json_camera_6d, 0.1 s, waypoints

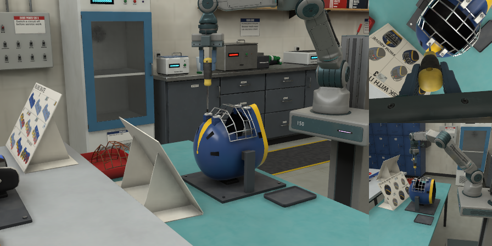R 86 -204 1527, 1 98 21, 97 4 -24, 31. Base. Camera 1331, -1 -98 -22
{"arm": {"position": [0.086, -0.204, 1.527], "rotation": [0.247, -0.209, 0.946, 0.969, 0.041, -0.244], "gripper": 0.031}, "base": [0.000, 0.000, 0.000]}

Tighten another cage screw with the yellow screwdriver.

{"arm": {"position": [0.086, -0.198, 1.526], "rotation": [0.820, -0.137, 0.556, 0.572, 0.164, -0.804], "gripper": 0.022}, "base": [0.000, 0.000, 0.000]}
